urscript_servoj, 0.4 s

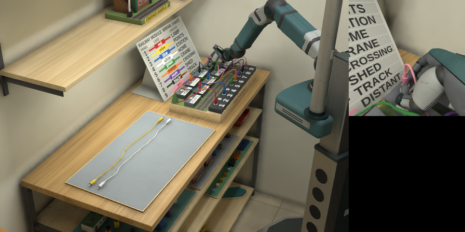R joints 0 63 84 -22 53, 793 31 886, 45 48 -75, 76 -65 5, 4, tips 18 33 105, 18 60 107, 7 43 71. Torso joints 697. Base. Camera -1199 1541 2102, 71 -47 -52, -55 -84 0
servoj([0.0075, 1.0955, 1.4612, -0.3771, 0.9311])
rq_move(245)
set_thumb([0.018, 0.033, 0.105])
set_index([0.018, 0.060, 0.107])
set_middle([0.007, 0.043, 0.071])
set_torso([0.697])
set_base([0.000, 0.000, 0.0000])

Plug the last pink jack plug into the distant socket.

servoj([0.0321, 0.9927, 1.5675, -0.3817, 0.9297])
rq_move(224)
set_thumb([0.018, 0.028, 0.107])
set_index([0.018, 0.065, 0.107])
set_middle([0.007, 0.044, 0.074])
set_base([0.000, 0.000, -0.0006])
